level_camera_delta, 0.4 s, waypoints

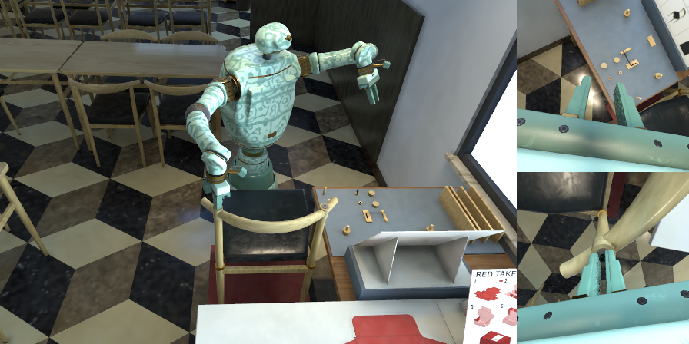R -97 897 883, 0 100 0, 45 0 -89, 9. L 540 751 1402, 40 86 -31, -59 -1 -80, 32. Base. Camera 1976, 3 65 76, 100 -5 0

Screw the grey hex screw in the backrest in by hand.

R502500499500578500491 L501500500 B500500500
